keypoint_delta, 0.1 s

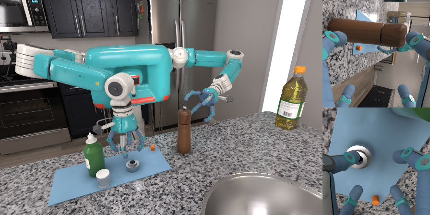R -123 342 504, 0 100 0, -1 0 100, 60, tips 0 -37 123, 37 0 123, 0 37 123, -37 0 123. L 133 274 662, -67 30 -68, 35 -67 -65, 97, tips 0 56 123, 55 0 123, 0 -55 123, -55 0 123. Base. Camera 410, -1 37 93, 100 3 0

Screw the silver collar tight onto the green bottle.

R499512501518501505486501493i501500500m500500499r499500500 L500500500498504503501498497t500500499i500500500m500500500r500500500 B500500500
